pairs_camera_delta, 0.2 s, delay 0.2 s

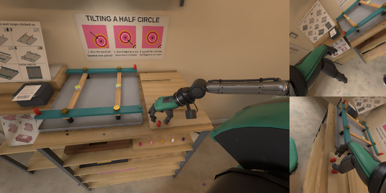R 68 105 542, -4 74 67, -96 -20 17, 32, tips 15 23 124, 24 70 125, 6 70 125, -10 40 66, -22 39 60. L -479 159 200, -4 74 67, 19 67 -72, 96, tips 15 12 123, 21 -106 124, 4 -106 125, -13 -107 122, -28 -104 102. Base. Head -33 38. Camera 492, 5 -74 -67

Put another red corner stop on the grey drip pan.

R: position x=-1 y=+14 z=+13 rotation rx=+0.1 ry=+0.0 rz=+0.0 grip=+1 thumb thumb_x=+0 thumb_y=+0 thumb_z=+0 little little_x=+0 little_y=+0 little_z=-1 | L: position x=+0 y=+0 z=+0 | base forward=+0 left=+0 turn_left=+0.0
